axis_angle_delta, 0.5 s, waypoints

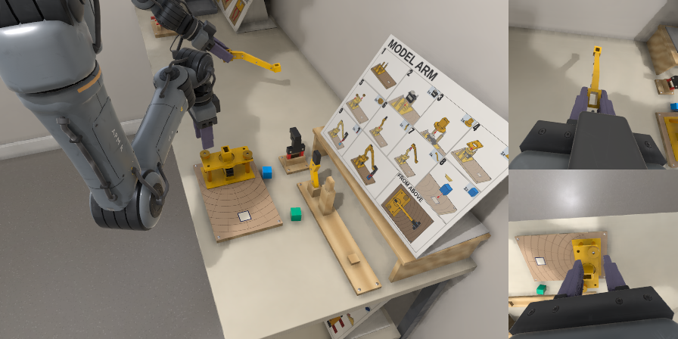R 248 78 138, 2 0 -100, -15 99 0, 38. L 393 398 179, 74 -9 -67, -12 -99 0, 22. Base. Camera 140 -680 793, 21 67 -71, 95 -30 1

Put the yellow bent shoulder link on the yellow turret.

right position: 8.0 -6.4 4.0; rotation: 0.00 -0.98 -0.19 18.0; gripper: 4.4
left position: 0.0 0.0 0.0; rotation: -0.10 -0.95 0.29 0.1; gripper: 0.0
base: 0.0 0.0 0.0
